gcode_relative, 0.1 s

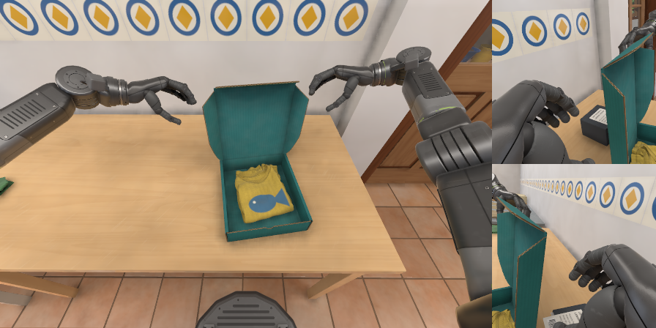R 621 -224 272, -22 62 -75, 57 71 42, 55, tips 15 12 124, 21 82 125, 4 82 125, -13 82 121, -27 85 109. L 562 172 272, -2 -66 -75, -76 50 -42, 55, tips 15 -12 124, 21 -82 126, 4 -82 125, -13 -82 122, -27 -84 110. Base. Head 0 46. Camera 96 0 573, 66 0 -75, 0 -100 0

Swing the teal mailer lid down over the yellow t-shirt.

T1 G91 G1 X0.3 Y4.5 Z-0.1 A0.0 B0.0 C0.0 S54.8
T2 G91 G1 X1.6 Y-3.7 Z0.0 A0.0 B0.0 C0.0 S55.6
